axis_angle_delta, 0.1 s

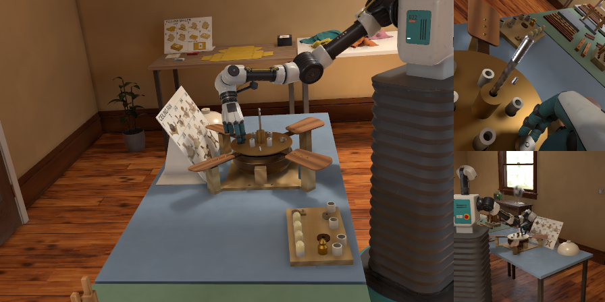R 531 -414 891, -5 2 -100, 53 85 -1, 17, tips 15 30 124, 23 61 125, 6 63 125, -10 40 62, -21 40 56. Base. Camera 1526 899 1524, -53 -76 -38, -79 61 -9

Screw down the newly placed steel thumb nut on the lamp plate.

position: 0.0 0.1 0.0; rotation: 0.01 -0.02 -1.00 12.1; gripper: 0.1; thumb: 0.2 2.6 -1.0; index: -0.2 -1.4 -0.5; middle: -0.1 -1.3 -0.6; ring: 0.0 0.0 -0.3; little: 0.0 0.0 -0.1
base: 0.0 0.0 0.0
